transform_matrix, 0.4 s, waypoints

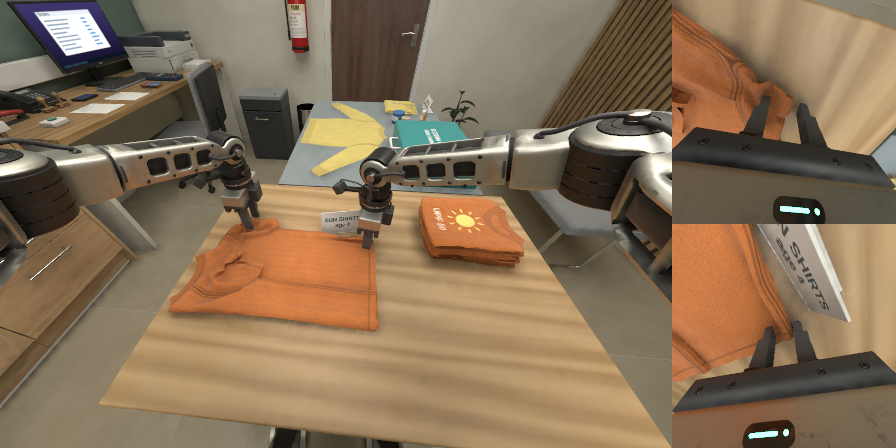R 492 -81 15, 0 1 -100, 96 -27 0, 25. L 564 234 16, 0 0 -100, 100 -9 0, 38. Base. Head 0 46. Camera 120 0 452, 70 0 -72, 0 -100 0
right matrix: 0.265 0.964 -0.001 0.492 0.964 -0.265 0.006 -0.081 0.006 -0.003 -1.000 0.015; gripper: 0.025
left matrix: 0.091 0.996 0.000 0.564 0.996 -0.091 0.002 0.234 0.002 0.000 -1.000 0.016; gripper: 0.038
base: 0.000 0.000 0.000
head: 0.002 0.799

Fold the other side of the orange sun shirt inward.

right matrix: 0.263 0.965 0.000 0.485 0.965 -0.263 0.007 -0.080 0.006 -0.002 -1.000 0.014; gripper: 0.020
left matrix: 0.090 0.996 0.001 0.559 0.996 -0.090 0.001 0.234 0.002 0.001 -1.000 0.015; gripper: 0.034
head: 0.000 0.796
